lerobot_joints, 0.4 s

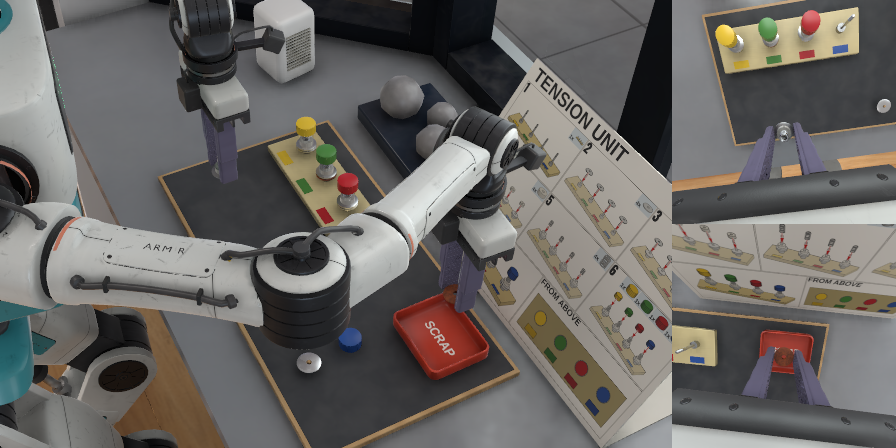R joints 93 35 -98 71 -85 84 -150, 568 -242 102, -1 1 -100, 10 -100 -1, 31. L joints 98 26 -97 120 -86 83 -78, 337 57 125, 0 0 -100, 14 -99 0, 31. Torso joints 286. Base. Camera 164 -927 1066, 22 64 -73, 95 -32 1
{"right_j1.pos": 92.7, "right_j2.pos": 34.8, "right_j3.pos": -98.4, "right_j4.pos": 70.8, "right_j5.pos": -85.0, "right_j6.pos": 84.3, "right_j7.pos": -150.1, "right_grip.pos": 24, "left_j1.pos": 97.6, "left_j2.pos": 25.6, "left_j3.pos": -96.8, "left_j4.pos": 119.8, "left_j5.pos": -85.8, "left_j6.pos": 83.3, "left_j7.pos": -78.1, "left_grip.pos": 24, "t1.pos": 285.8, "forward.pos": 0.0, "left.pos": 0.0, "turn_left.pos": 0.0}

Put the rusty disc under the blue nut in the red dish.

{"right_j1.pos": 87.8, "right_j2.pos": 35.3, "right_j3.pos": -99.4, "right_j4.pos": 67.7, "right_j5.pos": -87.3, "right_j6.pos": 79.5, "right_j7.pos": -153.4, "right_grip.pos": 22, "left_j1.pos": 97.5, "left_j2.pos": 25.6, "left_j3.pos": -96.8, "left_j4.pos": 119.9, "left_j5.pos": -85.9, "left_j6.pos": 83.3, "left_j7.pos": -78.1, "left_grip.pos": 21, "t1.pos": 285.9, "forward.pos": 0.0, "left.pos": 0.0, "turn_left.pos": 0.0}
